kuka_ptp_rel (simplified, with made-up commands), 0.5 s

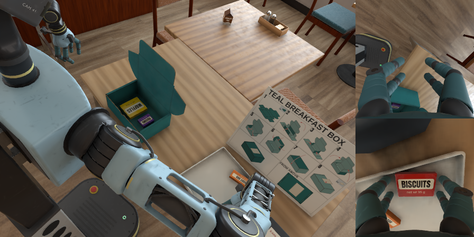R joints 36 93 -75 93 90 -51 -147, 323 -535 22, 0 0 -100, -85 53 0, 94, tips 18 -55 131, 19 55 131, -19 56 131, -19 -55 131. L joints 31 96 -48 125 80 -67 -126, 377 380 151, 14 0 -99, 93 34 13, 39, tips 19 28 131, 19 -28 131, -19 -28 131, -19 28 131. Torso joints 732. Base. Camera -73 -446 899, 53 29 -80, 60 -79 11

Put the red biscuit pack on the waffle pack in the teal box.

R: PTP_REL {A1 -0.08, A2 0.02, A3 -0.01, A4 0.12, A5 -0.07, A6 0.09, A7 0.12}
R: GRIP(73.7)
R: SET_thumb({thumb_x 0.0, thumb_y 11.8, thumb_z 0.3})
R: SET_index({index_x 0.0, index_y -11.4, index_z 0.1})
R: SET_middle({middle_x 0.0, middle_y -10.3, middle_z 0.1})
R: SET_ring({ring_x 0.0, ring_y 12.4, ring_z 0.1})
L: GRIP(39.4)
